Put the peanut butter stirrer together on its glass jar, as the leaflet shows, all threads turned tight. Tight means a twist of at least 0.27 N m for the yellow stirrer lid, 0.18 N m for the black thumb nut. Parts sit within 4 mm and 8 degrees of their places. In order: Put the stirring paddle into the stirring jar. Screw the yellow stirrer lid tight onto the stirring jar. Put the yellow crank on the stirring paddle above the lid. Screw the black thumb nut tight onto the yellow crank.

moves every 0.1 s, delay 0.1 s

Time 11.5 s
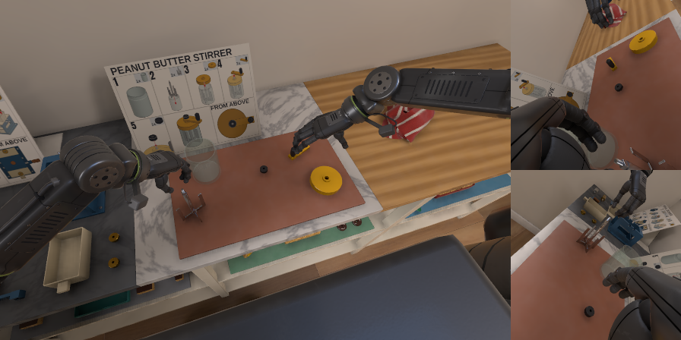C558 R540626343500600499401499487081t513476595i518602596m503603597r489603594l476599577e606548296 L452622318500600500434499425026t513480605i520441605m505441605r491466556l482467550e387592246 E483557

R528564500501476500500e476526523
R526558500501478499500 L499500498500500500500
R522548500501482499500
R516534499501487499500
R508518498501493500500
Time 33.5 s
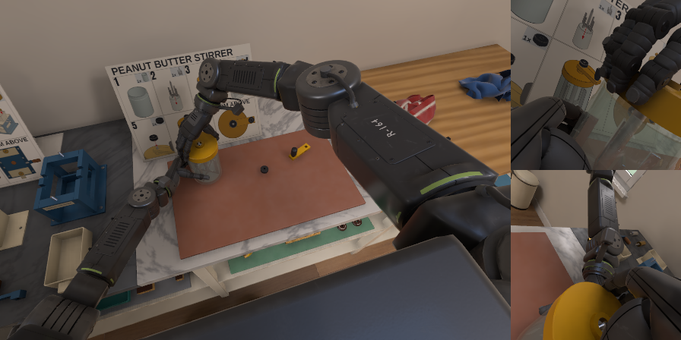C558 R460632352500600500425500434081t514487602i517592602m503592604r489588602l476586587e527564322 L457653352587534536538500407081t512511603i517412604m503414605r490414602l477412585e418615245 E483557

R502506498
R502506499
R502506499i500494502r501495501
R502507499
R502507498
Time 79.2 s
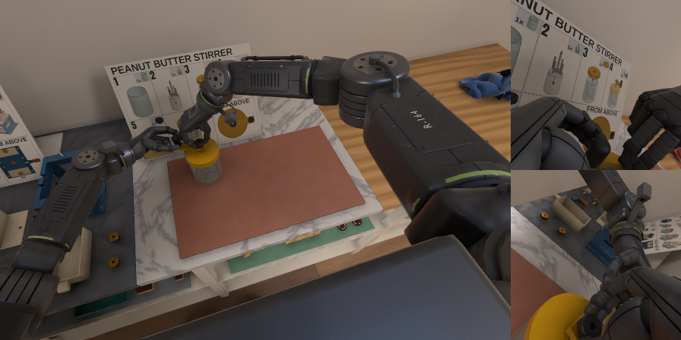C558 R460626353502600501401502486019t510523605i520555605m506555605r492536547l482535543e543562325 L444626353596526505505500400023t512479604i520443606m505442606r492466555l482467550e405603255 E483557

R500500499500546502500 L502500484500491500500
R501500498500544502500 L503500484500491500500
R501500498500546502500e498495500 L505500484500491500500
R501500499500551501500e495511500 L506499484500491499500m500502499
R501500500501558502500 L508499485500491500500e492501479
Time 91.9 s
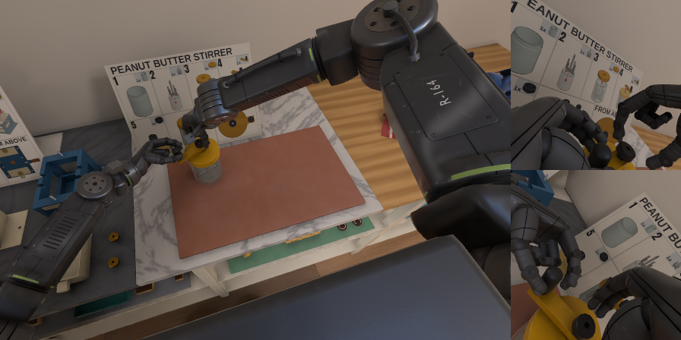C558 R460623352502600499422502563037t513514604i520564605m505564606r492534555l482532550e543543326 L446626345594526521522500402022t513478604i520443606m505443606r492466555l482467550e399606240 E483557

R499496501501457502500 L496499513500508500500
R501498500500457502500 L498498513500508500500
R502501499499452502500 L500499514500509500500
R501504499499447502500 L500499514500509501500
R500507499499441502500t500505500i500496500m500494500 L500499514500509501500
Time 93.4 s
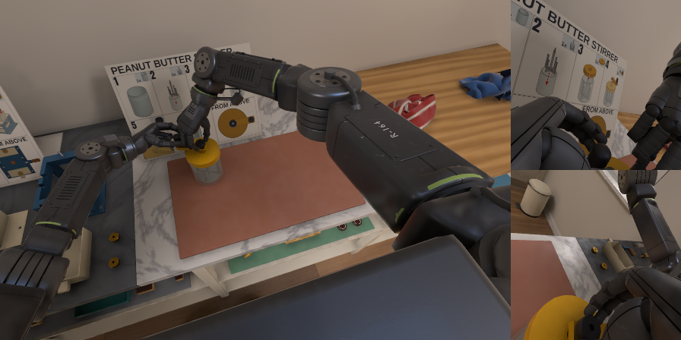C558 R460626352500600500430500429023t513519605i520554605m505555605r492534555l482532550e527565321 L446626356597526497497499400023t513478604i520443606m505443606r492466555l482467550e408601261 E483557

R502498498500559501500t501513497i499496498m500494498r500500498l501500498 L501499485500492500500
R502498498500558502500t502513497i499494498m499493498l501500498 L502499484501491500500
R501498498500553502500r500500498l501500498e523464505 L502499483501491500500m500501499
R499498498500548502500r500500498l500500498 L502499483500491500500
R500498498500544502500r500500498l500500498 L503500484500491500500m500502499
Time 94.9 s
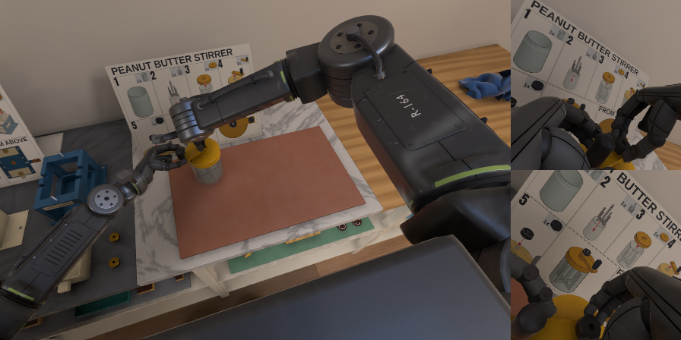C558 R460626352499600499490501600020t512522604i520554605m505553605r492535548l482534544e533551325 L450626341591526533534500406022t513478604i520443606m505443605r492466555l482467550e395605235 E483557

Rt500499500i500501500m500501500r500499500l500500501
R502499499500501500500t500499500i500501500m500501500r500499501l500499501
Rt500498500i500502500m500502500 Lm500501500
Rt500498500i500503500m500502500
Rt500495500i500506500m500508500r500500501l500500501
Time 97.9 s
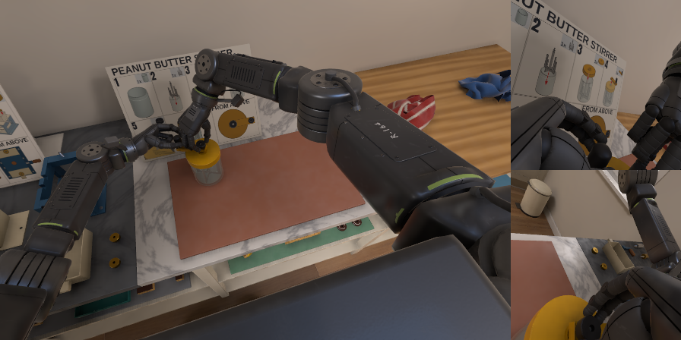C558 R460627352499600500432500427023t513519605i520553606m505555605r492533555l482533550e526566321 L446627356597526497497500400023t513478604i520443606m505443605r492466555l482467550e409601261 E483557

R501499499501548499500t501510498m500495499l501500498 L499499488500493500500
R501498498501558500500t501510498i499496498m500494498r500500497e556483510 L500499485500492500500
R501498498500559502500t501510497i499495498l501500498 L501499484500491500500
R501498498500554503500t501511497i499494498m499493497r500500498l501500498e523463506 L502499484500491500500m500501500
R500498498500549502500t501513497m499492497r500500498 L503500484500491500500
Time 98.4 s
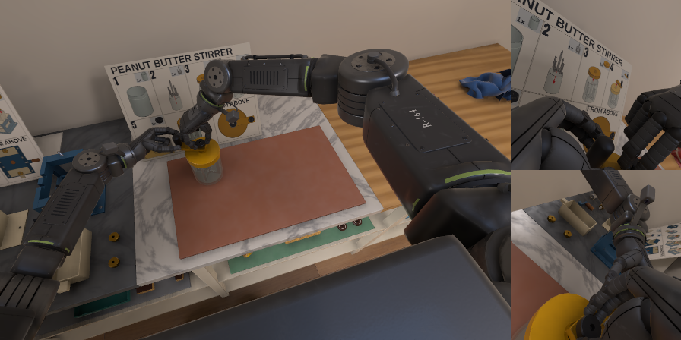C558 R460626352502600501402503480020t513522605i520554605m506554606r492533552l482533547e543560325 L445626352596526506507500400023t513478604i520443606m505442605r492466555l482467550e404605252 E483557

R501498498500545502500r500500498l500500498e495457502 L503500483500491500500
R501498498500543502500r500500498 L504499484500491500500
R501498498499544502500r500500498l500500498 L506499485500492500500m500502499
R501498498500546501500e492504500 L507499487500492500500
R501498500501552501500 L508499487500492500500
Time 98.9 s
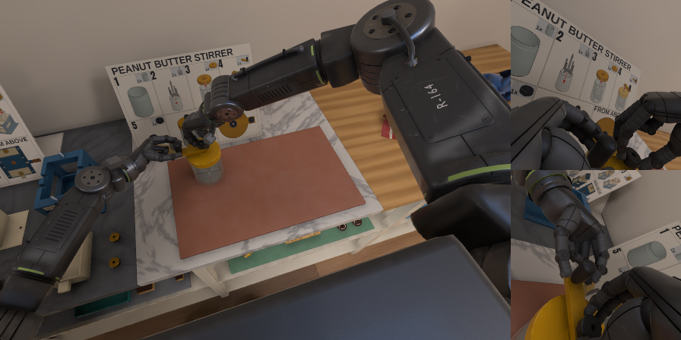C558 R461627352501600500412501547020t513522605i520554605m505554606r492533550l482533545e545546326 L446627346594527519520500402023t513478604i520443606m505443605r492466555l482467550e401607241 E483557

R501498500502558501500t501512497r500501499l500501499e479514499 L509499487501492499500
R501499499501563501500 L510499487500491500500
R501499498501563501500e461514495 L510499487501491499500m500501500
R501499498501547500500 L507498490
R501499498501526499500t501510497i499496499m500494497r500501499l500501500 L505498494
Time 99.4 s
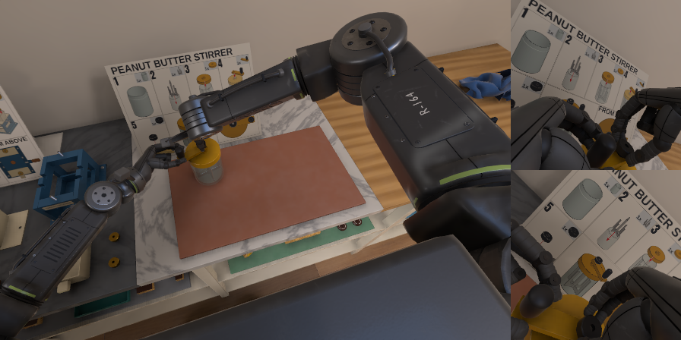C558 R460626352499600499475501597020t512522605i520553605m505554606r492534548l482534543e536551325 L449626342591527532533500406022t513478604i520443606m505443605r492466555l482467550e396605235 E483557

Rt501504499i500499500m500497499
R502499499500504499500t501500500i500501500m500501500r500499500l500499500
Rt500499500i500501500m500501500r500499501l500499500
R502499499500501500500t500498500i500502500m500501500
Rt500498500i500502500m500502500
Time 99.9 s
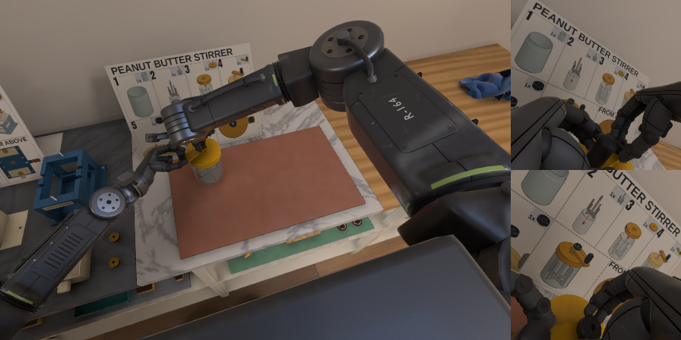C558 R460626352500600500499500600023t512520605i520555605m505556606r492534548l482534543e531552324 L450626340591526534535500406022t513478604i520443606m505443605r492466555l482467550e395604234 E483557

Rt501495500i500505500m500506500r500500501l500500501
R501499499t501495500i500507500m500508500r500500502
Ri500506500r499501504l501499504
Ri500504500m500503499r500500504 Lm500499500
Rr500499503l500500502
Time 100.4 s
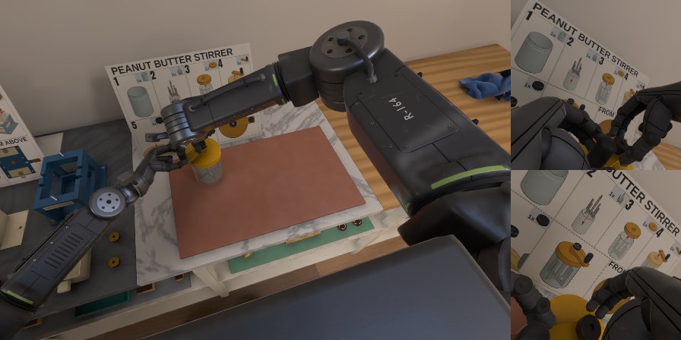C558 R460626352500600500499500600036t513515605i520562605m505564606r492534551l482533545e531552324 L450626341591526534535500406022t513478604i520443606m505444605r492466555l482467550e395604234 E483557

R501498499500493500500r500499502l500500501 L500500500
R501494499500474500500r500500502l500500501 L498500503499503501500
R502490499500454500500e532485506 L496500507499506501500
R503489498500441501500l500500501e539481505 L494499510499509501500
R503490498500437501500l500500502e533481503 L494498511500509500500
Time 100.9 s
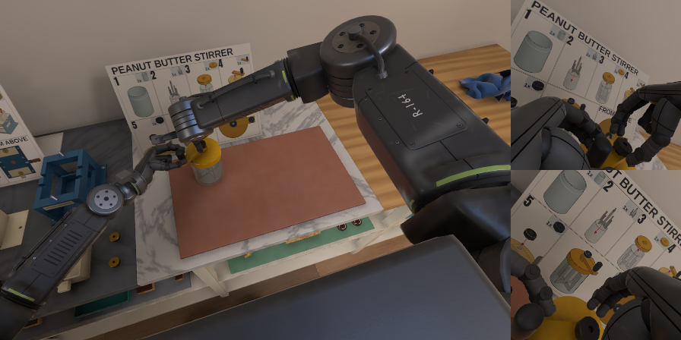C557 R460625352501600500474500597038t513514605i520564605m505565605r492533555l482533548e536550325 L449626342591527531532500405023t513478604i520443606m505442605r492466555l482467550e396605235 E483557

R503493498499439501500 L494498512500509500500
R502496498499443501500 L494499512501509500500
R501497500500449501500 L494499513500509500500
R499496502501455502500 L495499513500509500500
R499497501501457502500 L497499513500509500500
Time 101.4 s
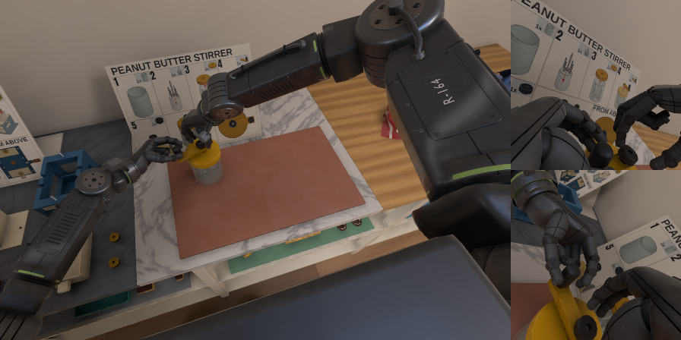C558 R461623351502600499410502543038t513514605i520564605m505565605r492533555l482533550e545542326 L446627347595526518519500402023t513478604i520443606m505442605r492466555l482467550e401607242 E483557

R500499500500455502500 L498499514500509500500
R502503499499449501500 L500499514500509500500
R502506499499444501500t500504500i500497500m500497500 L501499514500509500500
R501510498499439501500t500505500i500495500m500496500e449532491 L501499514500509501500
R499511497499441501500t500505500i500495500m500496500 L501499513500508501500
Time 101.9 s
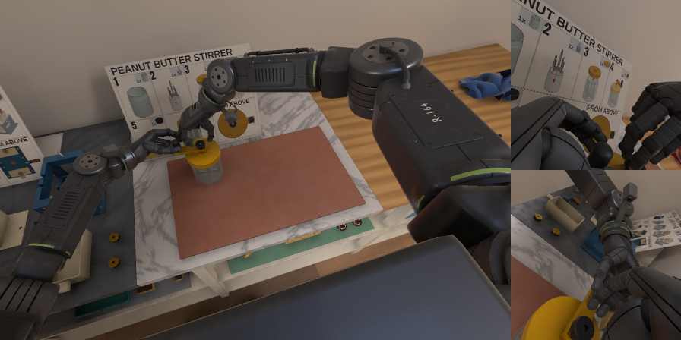C558 R461624352502600501403502474036t513515605i520563605m505564605r492533555l482533550e544559325 L445626352596526505505500400023t513478604i520443606m505442605r492466555l482467550e405605253 E483557

R499507496499458501500t500505500i500495500m500496500
R499502496500478501500t500504500i500495500m500496500
R501499497501491500500t500504500i500495500m500496500 L502498499
Rt499500500i500495500m500496500 L503498498500500500500
Ri500495500m500496501
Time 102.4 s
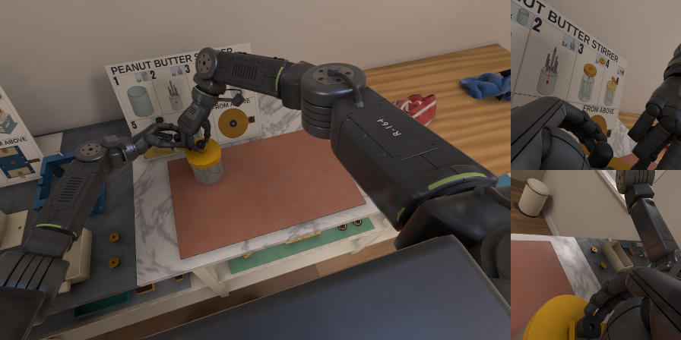C558 R461626351499600500431499427023t513521605i520555605m505557605r492533555l482533550e528565321 L446626356596526498498500400023t513478604i520443606m505442605r492466555l482467550e408602260 E483557

R501500499501505499500i500500499m500495500 L500500498500499500500
R501500499501524499500i500501500m500497500 L499500494500497500500
R501499499500544500500t501508498i499496499m500499499e550493510 L499499489500494500500
R502498499500556501500t501512497i499493499m500497498r500501498l500501498 L500499485500492500500
R502497498500559502500t502515496i499492498m499495497r500500497l501500498e545475508 L501498484500491500500
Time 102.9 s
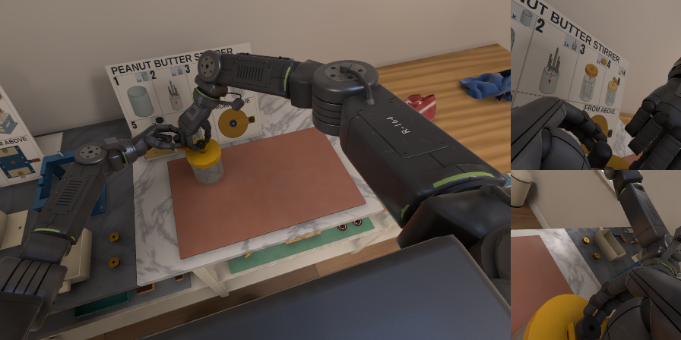C558 R461627352501600501417502444021t512520605i520554605m506554606r492533555l482533550e535564323 L446626354596526501501499400023t513478604i520443606m505442605r492466555l482467550e407603257 E483557

R501497498500555502500t502513497m499494497l501500498 L502499483500491500500m500501500
R500498498500549502500r500500498l501500498 L502499483500491500500
R499498498500544502500m500494498r500500498l500500498e491450502 L503500484500491500500e491504477
R500498497500540502500t503512497r500500498l500500498e486458500 L504499485501492500500m500502500e491502479
R502498497499541501500e494485500 L505499485501492500500
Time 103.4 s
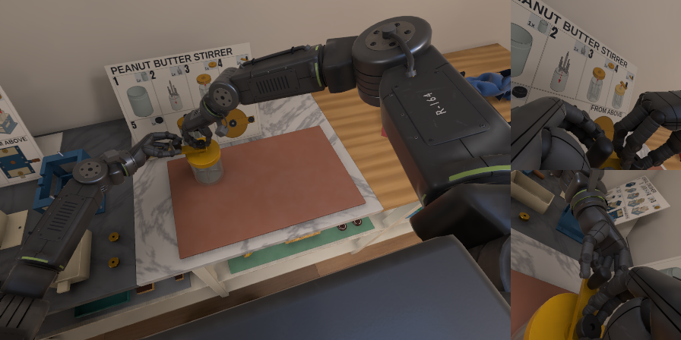C558 R460626352501600501402501519019t511522604i521553606m505554605r492534551l483533546e545549326 L446626348595527514514499401023t513478604i520443606m505442605r492466555l482467550e402606245 E483557

R502498498499546501500i498492497r500500498l500500498 L507499485500491500500
R502498500501554501500 L508499486500491500500
R501498500502560501500 L510499486500491500500
R501498500502564501500i498492498r499501499l500501499e471517498 L510500486500491500500
R500499499501562501500e462510496 L510499487501491499500e489494491
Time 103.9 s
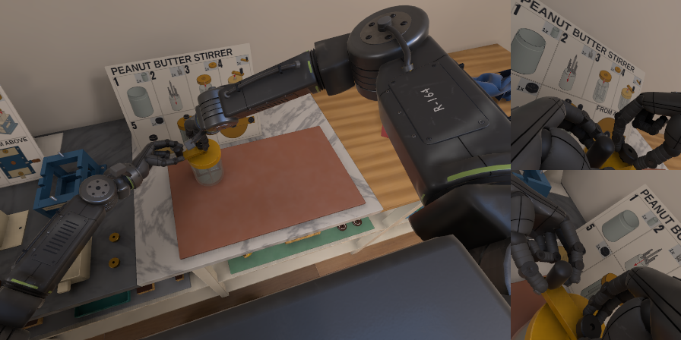C558 R461627352501600499437501578019t512522604i520553605m505554605r492534549l482533544e543549326 L448627343593527526527500404023t513478604i520443606m505443606r492466555l482467550e397606237 E483557

R501499498501546500500 L507498490e493496495
R501499498501526500500t503510498i499493498m500496499r500501499 Lm500501499e498498498
Rt501504499i500497499m500498499r500500499
Rt500499500i500501500m500501500r500499500
Rt500499500 L503498499
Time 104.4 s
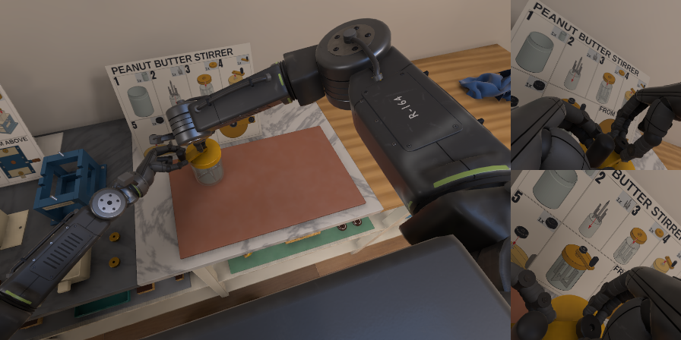C558 R461627352499600500492500600020t512521604i520553606m505554605r492535548l482534543e533552325 L450626340590526534535500406023t513478604i520443606m505443605r492466555l482467550e394604234 E483557

R501499499500501499500t500499500i500502500m500502500r500500501
R501499499t500498500i500502500m500502500 Lm499501500
Rt501495500i500506500m500505500r500500501l500500501
Rt501493500i499509500m500508500r500500503l500500502
Rt501496500l500499502
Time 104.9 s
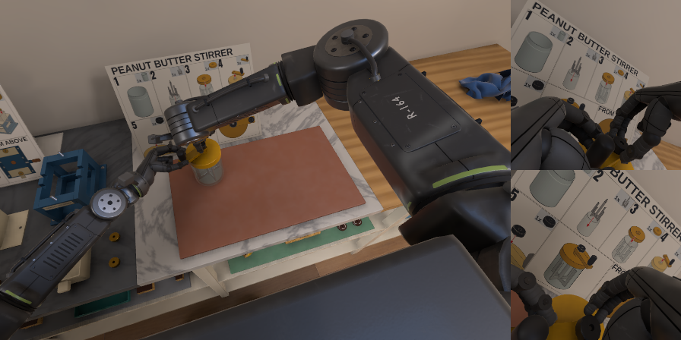C558 R461627352500600500493500600027t512518604i520557606m505558605r492534549l482534544e532552325 L451626340590526534535500406022t513478604i520443606m505443605r492466555l482467550e394604234 E483557

Rr500500502l501499505
Rr500500502 Lm501501500
R501498499500494501500l500500503 L500500500
R501494499500475501500r500500502 L497500503499503500500
R502490499500455501500r500500502l500500501e532486504 L494499507500506500500m500500499e509507507
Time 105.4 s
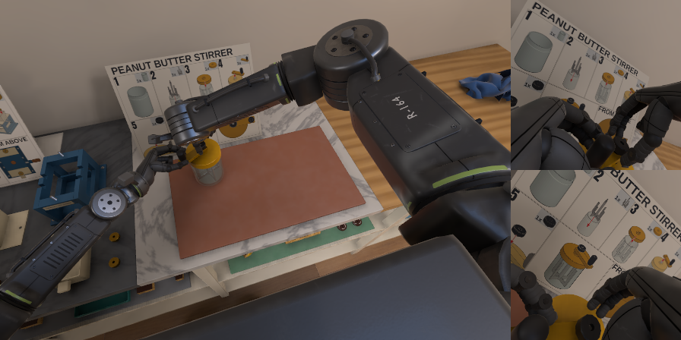C558 R461627352500600500492500600038t512514604i520564606m505564605r492534553l482533549e533552325 L450626340590526534535500406022t513478604i520443606m505444605r492466555l482467550e394604234 E483557

R503488498500442500500e536481504 L493499510500508500500m500499500e511507512
R503489498500439500500r500500502e530479502 L493498511501509500500
R502493498500442501500e519479500 L493498512500509500500
R502496499500446501500e508481499 L494499512500509500500
R500497500500452502500e507500500 L495499513500509500500
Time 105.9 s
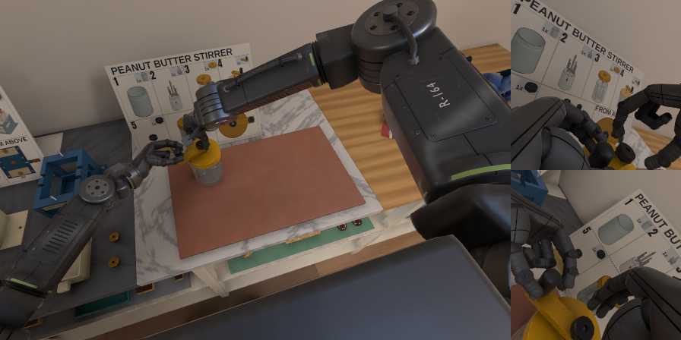C558 R461623351501600500425501566038t513514604i519564606m505564605r492534555l482533550e544544326 L447626344594526523524500403023t513478604i520443606m505443605r492466555l482467550e398606238 E483557

R499496501501457502500 L495499513500509500500
R500498501500458502500 L497499514500509500500
R501499500500456501500 L499499514500509500500
R502503499499451501500 L500499515500509501500
R501506498500445501500t500503500i500496499m500497500 L501499514500509501500
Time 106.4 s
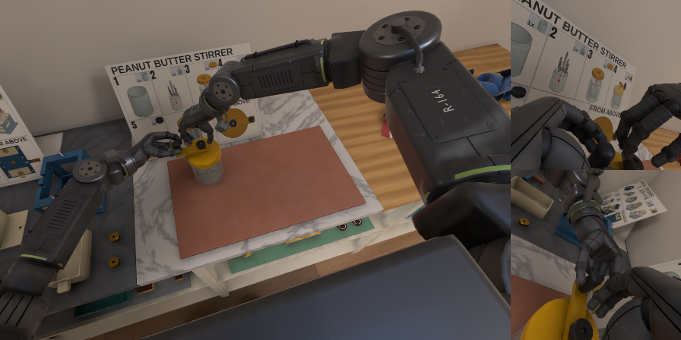C558 R461622352501600500400501506038t513514604i519564606m505564605r492534556l482533550e548552326 L445626350596526510511500401023t513478604i520443606m505443605r492466555l482467550e403605248 E483557

R501509498499440501500t500505500i500493499m500495500 L501499514500510501500
R500511497500441501500t500505500m500495500 L501499513500509500500
R500508497499457501500t500505500i500496500m500495500 L502499509500506500500
R500503496500477501500t500504500i500496500m500495500
R501500497t500504500m500495500 L502498499
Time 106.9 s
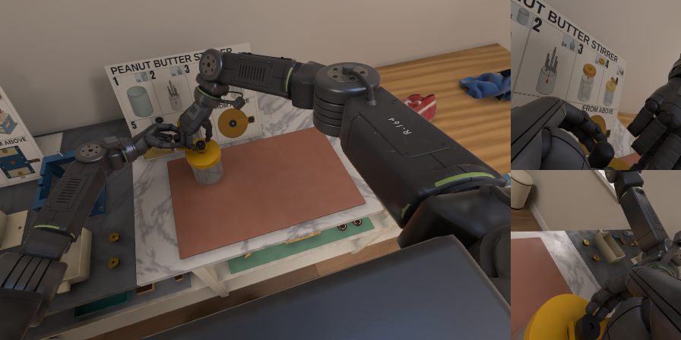C558 R461626351500600500426499433026t513519605i520558605m505558605r492534556l482533550e531565322 L446626356597526498498500400023t513478604i520443606m505443605r492466555l482467550e408601260 E483557

R502499498501497500500t500504500i500496500m500495500
R502499499t500499500i500496500m500499500
R501499499501503499500t500502499i500501500m500499499e498496501 L500499498500499500500
R500499499501521499500t500507498i500499499m500497498r500500499e524494506 L499500495500497500500
R500499499500542499500t501513497i500497499m500495498r500500497l500500498 L499500490500494500500
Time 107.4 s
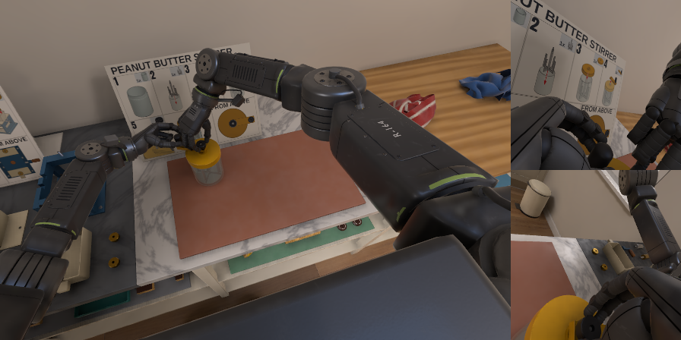C558 R461626351499600500431499427022t513520605i520554605m505555606r492534556l482533550e528566322 L446626356597526497497500400023t513478604i520443606m505443605r492466555l482467550e408601261 E483557

R501498498500555500500i499495499m500494498l501500498e555488509 L500499485500492500500
R502498498500559501500t501512497m500494498l501500498e545478508 L501499483500491500500
R501498498500555502500i499495498m500493498r500500498l501500498 L501499483500491500500
R500498498500550502500r500500498 L502499483500491500500
R500498498500546502500r500500498l500500498 L503499483500491500500m500502500
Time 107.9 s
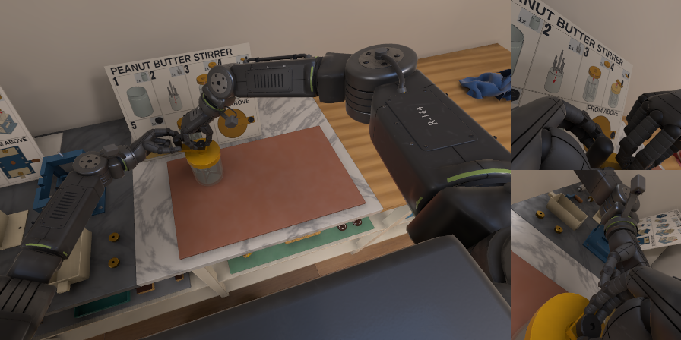C558 R460627352502600501400502490020t513523604i520555605m506555605r492534552l483533547e545558325 L445626351596527508508500400023t513478604i520443606m505442606r492466555l482467550e403605251 E483557

R500498498500543502500e491463501 L504499483500491500500
R501498497499542502500i499495499r500500498l500500498 L505499484500491500500m500502499
R501498498499542502500e495498500 L506499486501491499500
R501498499500547501500 L508500487501492500500
R501498500501555501500t502512497r500501498l500501499 L509499487500492500500
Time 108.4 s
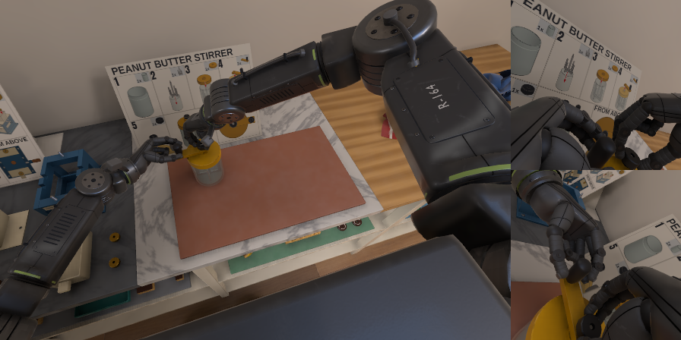C558 R461627351501600499415501552020t512523604i520554605m506554605r492533550l482533545e545546326 L447626345594527521522500402022t513478604i520443606m506443605r492466555l482467550e399606240 E483557

R501499500501561500500e476517498 L510499487500491500500
R501499499501563500500 L511499487500491500500e481485494
R501499498501551500500 L509499489501493499500
R501499498501532500500m499494498r500501500l500501499 L505498492m499501500
Rt501505499i500498500m500497499 L503498496
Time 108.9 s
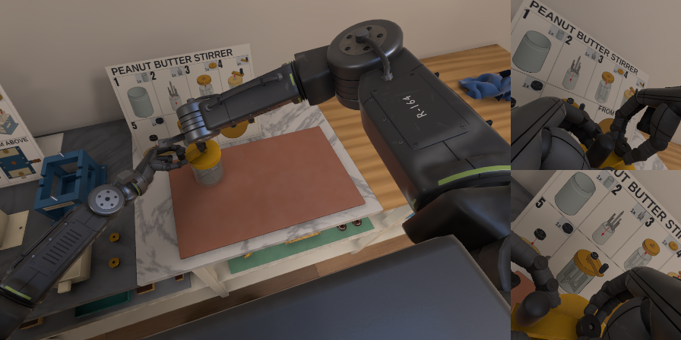C558 R461627352499600499480501598020t513522604i520554605m506554605r492534548l482534544e536552325 L450627341591527533534500406022t513478604i520443606m505443605r492466555l482467550e393603235 E483557

R502499499t500499500i500501500m501500500r500499500l500500501
Rm500501500r500499500l500499501 Lm500501500
Rt500499500i500502500m500502500
Rt500498500i500502500m500502500
Rt500497500i500503500m500503500 Lm501500500
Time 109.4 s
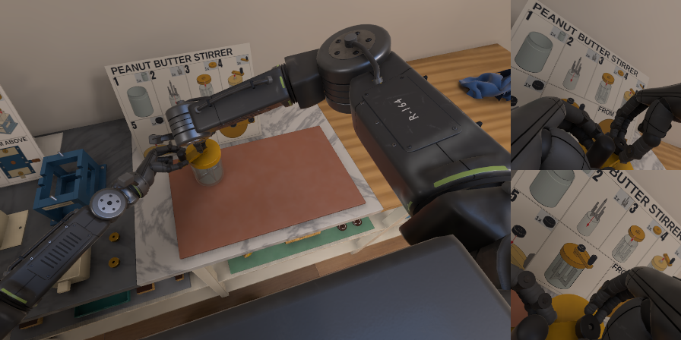C558 R461627351499600500493500600023t513520604i520556605m506556606r492534548l482534544e534553325 L451626340590526534535500406022t513478604i520443606m505443605r492466555l482467550e393602235 E483557

Rt500494500i500507500m500508500r500500502l501499502
Rr500501504l501499503
Rt500497500r500500504
R501499499500498500500
R501495499500482499500r499500502l500500501e511491502 L499499503499502501500
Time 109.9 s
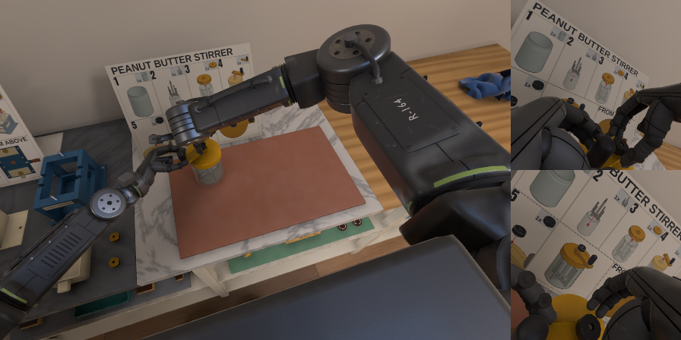C558 R461627351499600500493500600037t512515604i520563605m506564606r492534551l482533547e534553325 L451626340590526534535500406022t513478604i520443606m506443605r492466555l482467550e393602235 E483557

R501491499500461499500l500500501e524484504 L495499507499506501500e515513503
R502489499500445499500r500500502l500500501e533480504 L492499510500509500500e521516507
R503489499500439500500l500500501e533480503 L492499511500510500500e521514511
R503492498499440501500r500500502l500500501e524480501 L493499512501510500500e516507517
R502495498499443501500l500500502e511483500 L494499513500510500500
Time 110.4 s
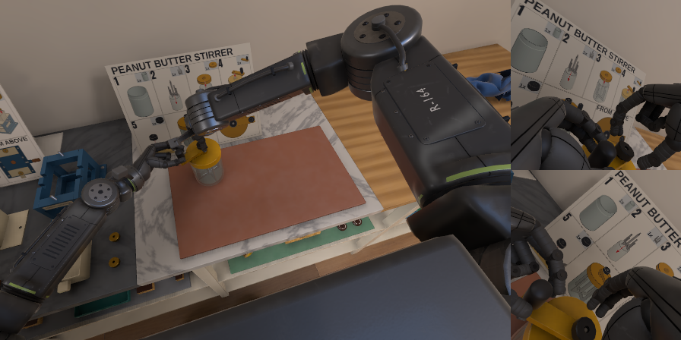C558 R461624351502600500443501582037t512514604i520564605m506565606r492534554l482533548e542547326 L448626343593526526527499404022t513478604i520443606m506443605r492466555l482467550e398606237 E483557

R500496500500449502500 L494499514500510500500
R499497502500454502500 L495499514500509500500
R499497502500457502500 L496499515500509500500
R501498500500456502500 L499499515500510500500
R502501499499451502500 L500499516500510500500
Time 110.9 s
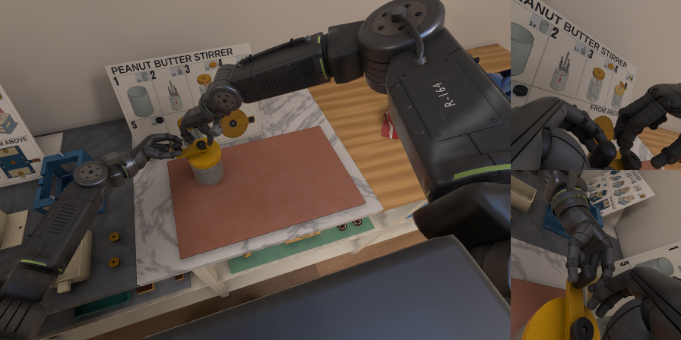C558 R461623351502600500402502520037t512514604i520564605m506565606r492534555l482533550e547547326 L446626349596526512512499401022t513478604i520443606m506443605r492466555l482467550e403606246 E483557

R502505499499446502500t500502500i500498500m500497499 L501499516500510500500
R501509498499440501500t500505500i500495500m500494499e453533492 L502499515500509501500
R499511497500440501500t500505500e437523488 L503498514500509501500
R499508497500455501500t500505500i500495500m500495500e444513488 L503498509
R499504496500475501500t500504500i500495500m500496500 L502498504500503500500
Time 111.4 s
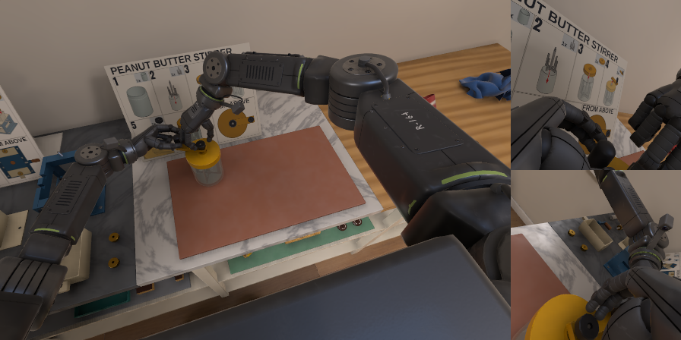C558 R461625352501600500417501444029t512518605i520560605m506560605r492534555l482533550e536563323 L446626355597526498498499400022t513478604i520443606m506443605r492466555l482467550e408602260 E483557

R501500497500490500500t500504500i500495500m500496500
Rt500504500i500495500m500496500
Rt500499500i500495500m500496500
R502500499501501499500t500503499i499499500m500499500 L501499498
R501500499501519499500t501509498i499498499m499498499r500500499l500500499 L499500494500497500500
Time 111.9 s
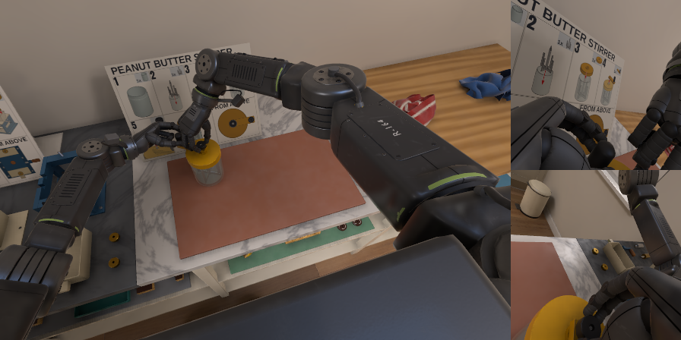C558 R461627351500600499431499427021t512520605i521554606m506555605r492534555l482533550e528565322 L446626356596526495495499400022t513478604i520443606m506443605r492466555l482467550e409600263 E483557

R501499499501540500500t501514496i499496498m499497498r500500497l501500498e546492510 L498499489500494500500
R501498499501555500500i499495498m500495498 L498499485500492500500
R501498498501559501500t501512497i499494498m500494498l501500498 L500498483500491500500
R500498498500556502500i499493498r500500498l501500498 L500499482500490500500
R499498498500550502500r500500498e511458504 L501500482500490500500
